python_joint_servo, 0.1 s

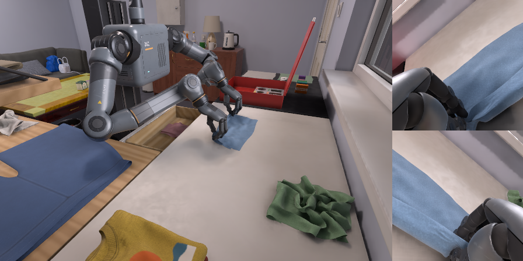R joints 8 43 -39 134 7 -85 57, 470 -146 785, 2 1 -100, 100 -3 2, 0, tips 15 44 121, 24 55 124, 6 56 124, -13 51 121. L joints 37 56 -66 132 17 -81 82, 477 87 786, 1 -1 -100, -100 3 -1, 0, tips 16 -43 122, 24 -55 125, 6 -55 124, -13 -50 121. Torso joints 553. Base. Camera 670 -877 1199, -32 82 -47, 93 37 0
right.servo_j([0.134, 0.745, -0.679, 2.335, 0.115, -1.484, 1.001])
right.gripper.move(0.000)
right.move_thumb(0.015, 0.044, 0.121)
right.move_index(0.024, 0.055, 0.124)
right.move_middle(0.006, 0.056, 0.124)
right.move_ring(-0.013, 0.051, 0.121)
left.servo_j([0.644, 0.983, -1.152, 2.313, 0.304, -1.409, 1.426])
left.gripper.move(0.000)
left.move_thumb(0.016, -0.043, 0.122)
left.move_index(0.024, -0.055, 0.125)
left.move_middle(0.006, -0.055, 0.124)
left.move_ring(-0.013, -0.050, 0.121)
torso.move(0.553)
base.move(0.000, 0.000, 0.000)

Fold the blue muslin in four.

right.servo_j([0.121, 0.747, -0.680, 2.353, 0.115, -1.494, 1.003])
right.move_thumb(0.022, 0.071, 0.106)
right.move_index(0.022, 0.036, 0.115)
right.move_middle(0.006, 0.047, 0.119)
left.servo_j([0.632, 0.990, -1.150, 2.331, 0.303, -1.413, 1.432])
left.move_thumb(0.022, -0.073, 0.105)
left.move_index(0.022, -0.035, 0.115)
left.move_middle(0.006, -0.046, 0.120)
